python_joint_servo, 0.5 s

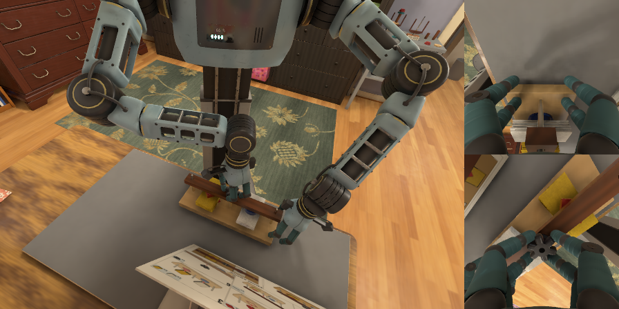R joints 54 19 -88 101 -126 87 63, 368 -13 123, 0 0 -100, -94 -33 0, 19, tips 19 -15 130, 19 20 131, -19 16 130, -19 -19 131. L joints 73 34 -117 81 -82 46 14, 444 131 47, -12 -23 -96, 89 -46 0, 62, tips 19 39 131, 19 -39 131, -19 -39 131, -19 39 131. Torso joints 789. Base. Camera 720 -85 651, -68 11 -72, 8 99 8
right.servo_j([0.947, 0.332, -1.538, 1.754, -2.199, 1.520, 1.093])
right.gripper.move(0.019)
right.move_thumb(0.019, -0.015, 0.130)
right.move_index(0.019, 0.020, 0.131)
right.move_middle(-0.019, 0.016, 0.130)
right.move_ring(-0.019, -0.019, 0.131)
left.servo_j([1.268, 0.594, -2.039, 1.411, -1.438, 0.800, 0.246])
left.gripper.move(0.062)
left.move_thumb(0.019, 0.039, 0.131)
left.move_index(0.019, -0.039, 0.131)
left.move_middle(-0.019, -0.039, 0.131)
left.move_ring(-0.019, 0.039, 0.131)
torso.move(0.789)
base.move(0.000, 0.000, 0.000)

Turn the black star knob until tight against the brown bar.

right.servo_j([0.857, 0.327, -1.448, 1.758, -2.269, 1.577, 1.641])
right.gripper.move(0.005)
right.move_thumb(0.019, -0.004, 0.126)
right.move_index(0.019, -0.003, 0.122)
right.move_middle(-0.019, -0.001, 0.122)
right.move_ring(-0.019, 0.002, 0.123)
left.servo_j([1.265, 0.594, -2.042, 1.412, -1.444, 0.795, 0.249])
left.move_middle(-0.019, -0.041, 0.131)
left.move_ring(-0.019, 0.037, 0.131)
